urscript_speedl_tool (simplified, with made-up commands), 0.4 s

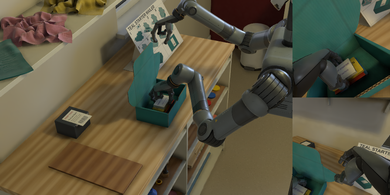R 21 985 1781, -20 88 -43, -91 -1 40, 37, tips 17 20 124, 26 73 125, 6 73 124, -13 40 67. L 19 1197 1574, -3 100 0, 91 2 -41, 56, tips 16 -10 124, 27 -82 125, 6 -83 125, -14 -42 57. Base. Camera 1248, -3 60 80, 100 5 0

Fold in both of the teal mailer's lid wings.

right: speedl(in_tool([0.000, 0.000, 0.000, 0.00, 0.00, 0.00]), a=5)
right: rq_move(157)
right: set_thumb([0.000, 0.000, 0.000])
right: set_index([0.000, 0.000, 0.000])
right: set_middle([0.000, 0.000, 0.000])
right: set_ring([0.000, 0.000, 0.000])
left: speedl(in_tool([0.000, 0.000, 0.000, 0.00, 0.00, 0.00]), a=5)
left: rq_move(75)
left: set_thumb([0.001, 0.007, 0.000])
left: set_index([0.001, -0.006, 0.000])
left: set_middle([0.000, -0.011, 0.000])
left: set_ring([0.000, 0.005, 0.021])
set_base([0.000, 0.000, 0.000])
